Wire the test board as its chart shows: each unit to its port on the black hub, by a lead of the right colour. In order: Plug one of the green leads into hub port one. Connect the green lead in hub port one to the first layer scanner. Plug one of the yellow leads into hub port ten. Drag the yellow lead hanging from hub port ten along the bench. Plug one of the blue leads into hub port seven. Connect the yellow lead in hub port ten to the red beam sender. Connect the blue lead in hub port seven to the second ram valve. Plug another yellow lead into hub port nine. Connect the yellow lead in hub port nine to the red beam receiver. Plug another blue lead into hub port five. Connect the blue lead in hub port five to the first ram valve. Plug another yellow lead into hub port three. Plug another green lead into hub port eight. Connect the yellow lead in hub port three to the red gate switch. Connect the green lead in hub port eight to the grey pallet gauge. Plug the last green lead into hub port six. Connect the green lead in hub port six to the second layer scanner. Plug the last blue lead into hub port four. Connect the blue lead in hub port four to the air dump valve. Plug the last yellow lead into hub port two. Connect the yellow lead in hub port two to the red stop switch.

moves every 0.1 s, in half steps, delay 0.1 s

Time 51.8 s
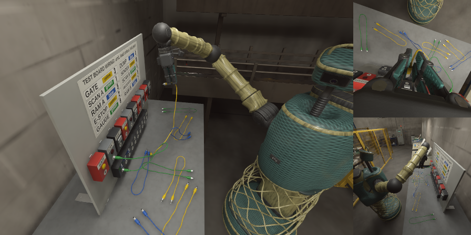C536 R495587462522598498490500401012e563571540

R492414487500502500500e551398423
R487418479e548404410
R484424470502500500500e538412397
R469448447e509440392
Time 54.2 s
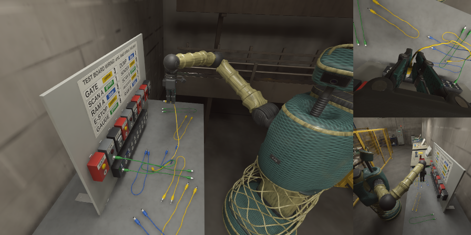C536 R494636482497600500490499401012e572608574

R526582549503500506500e506648550
R520586552e511646539
R508586551e512634529
R483576544502500500500
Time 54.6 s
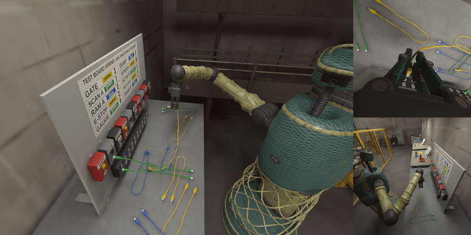C536 R499655494493600500489499401012e574640582

R462572539
R443566531
R416560522
R399558516
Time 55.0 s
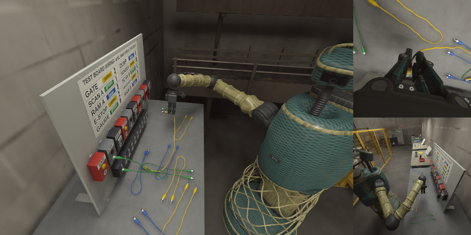C536 R489670502494600500489500401012e573644582

R403552512
R422542507
R446528503
R468516500
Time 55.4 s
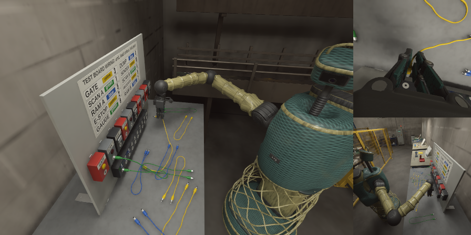C536 R469682505494600501489500401012e567632577

hold
R498498498
hold
hold
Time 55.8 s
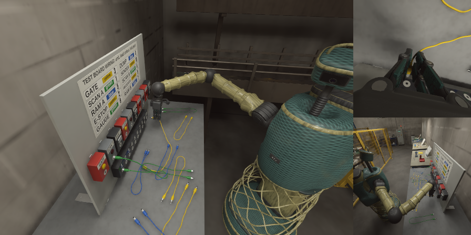C536 R467683505493600501489500401012e566631577

hold
hold
hold
R485498494
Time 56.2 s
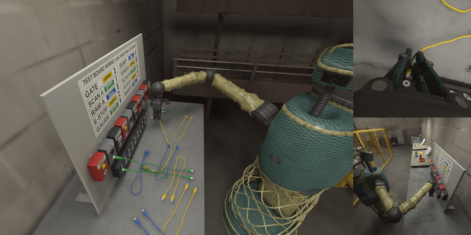C536 R467683505493600501489500401012e566631577

R473494489
R473494489
R481496496
R486496500
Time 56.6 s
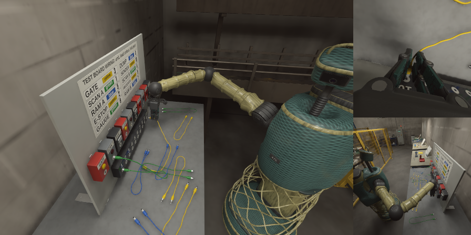C536 R461683504494600501489500401012e563625573

R484496500
R480498500
R476498501
hold
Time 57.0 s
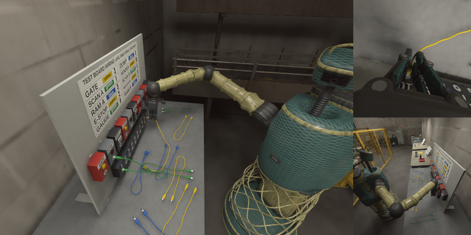C536 R459682504495600501489500401012e561622570

R488500501
hold
hold
hold
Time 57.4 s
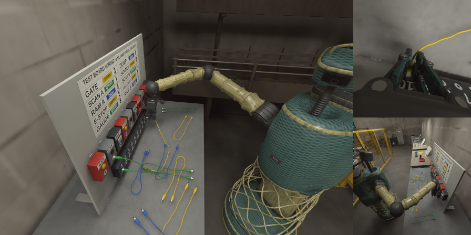C536 R458682504495600501489500401012e561622570

hold
R498500498
R502500498
R504498498
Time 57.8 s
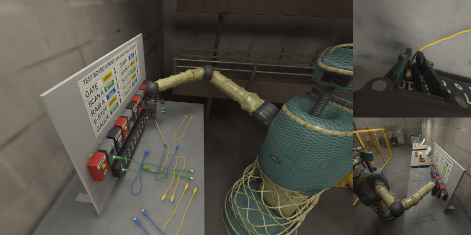C536 R458683504494600501489500401012e561623571

R504498498
hold
hold
hold
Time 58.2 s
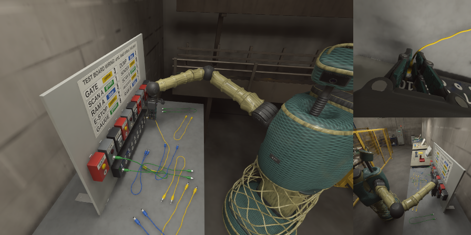C536 R458683504493600501489500401012e561623571

hold
hold
R504498498500500500521
hold
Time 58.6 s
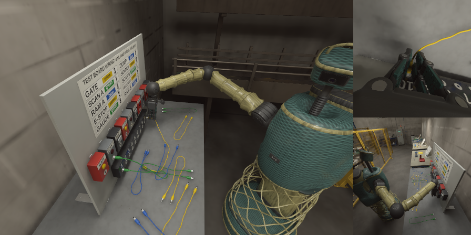C536 R458683504493600501489500401013e561623571

R502498498
hold
hold
hold
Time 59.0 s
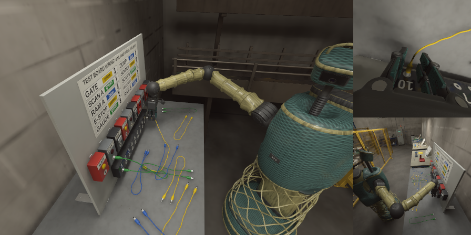C536 R458682504493600501489500401033e561623571

hold
hold
hold
hold
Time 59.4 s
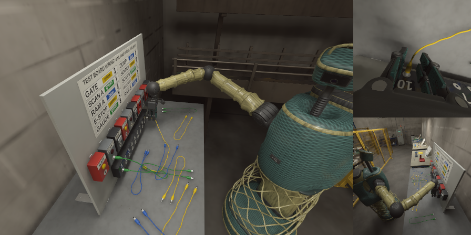C536 R458682504493600501489500401033e562623571

R500500502
R500500502
R502498500
hold
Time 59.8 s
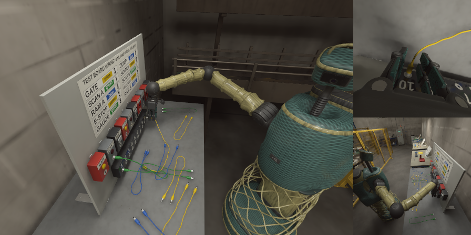C536 R458683505493600501489500401033e562623571

hold
hold
hold
R507484495
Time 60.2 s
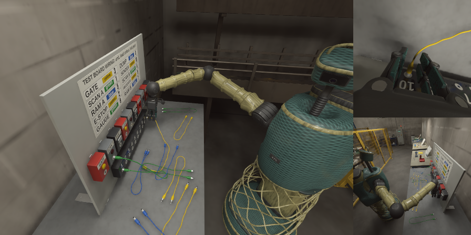C536 R458683504493600501489500401033e562623571

R517470488500498500500
R528460466500494500500
R537458441500488500500
R541468423500470498500
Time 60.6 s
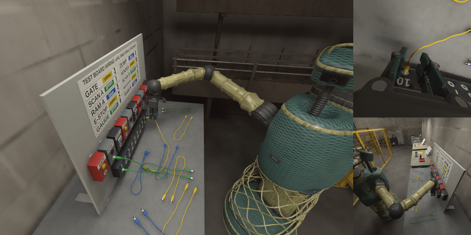C536 R462676500493600500493500400033e562621571

R542482412500450498500
R540496411502440496500
R536506413502436496500e479480474
R532514418500434496500
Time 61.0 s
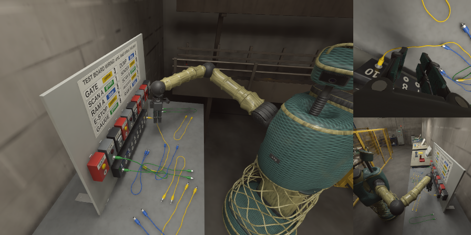C536 R471673481495600499530501405033e558614565

R529518422500432496500
R525520424500432496500
R527526422500432498500
R528524418500434498500e467484458
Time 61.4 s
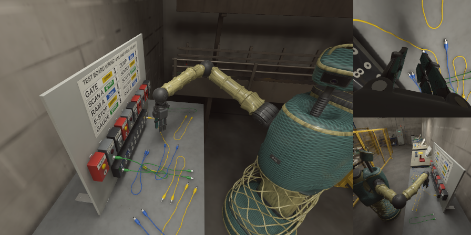C536 R478677463498600498573500432033e552608557

R530524418502434498500e464486454
R530530416502438500500e464484448
R530534412500448500500e463480442
R532536412500466498500e463482440
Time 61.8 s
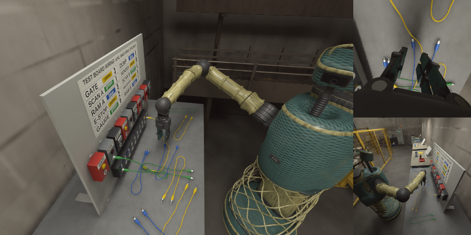C536 R484684445499600500596501474033e544604545

R529538422500484500500e465490444
R518538449
R509530475
R503518492
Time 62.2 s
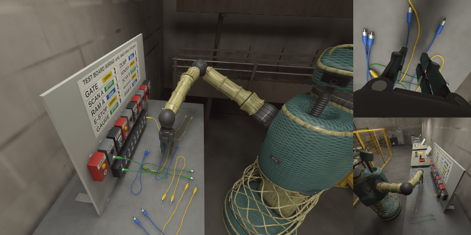C536 R489692431499600501599501485033e538602535

R502506498
hold
hold
hold
hold
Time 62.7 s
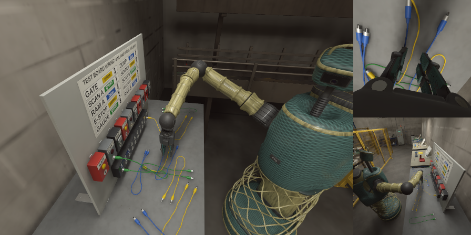C536 R490693431499600500599501485033e538603535

R500498498
R502498496
R502498496
hold
hold
